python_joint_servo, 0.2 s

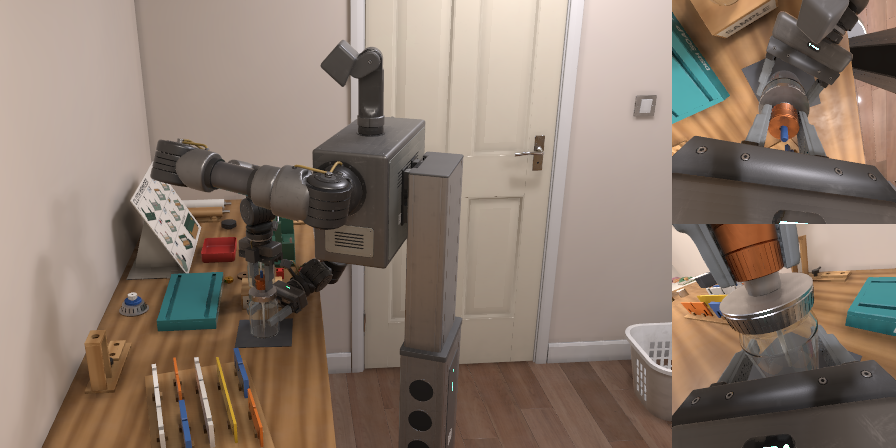R joints 36 28 -111 112 34 -17 -150, 336 59 57, 41 88 -24, 91 -42 0, 79. L joints 98 1 -111 128 -68 -6 112, 333 52 151, 0 0 -100, -98 22 0, 34. Torso joints 847. Base. Camera -464 1656 1016, 32 -87 -37, -94 -34 -1
right.servo_j([0.631, 0.487, -1.941, 1.948, 0.588, -0.292, -2.613])
right.gripper.move(0.079)
left.servo_j([1.712, 0.014, -1.939, 2.242, -1.193, -0.109, 1.958])
left.gripper.move(0.034)
torso.move(0.847)
base.move(0.000, 0.000, 0.000)

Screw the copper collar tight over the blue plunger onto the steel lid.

right.servo_j([0.631, 0.487, -1.941, 1.949, 0.588, -0.294, -2.614])
right.gripper.move(0.071)
left.servo_j([1.726, 0.007, -1.955, 2.241, -1.172, -0.107, 1.619])
left.gripper.move(0.027)
base.move(0.000, 0.000, -0.001)
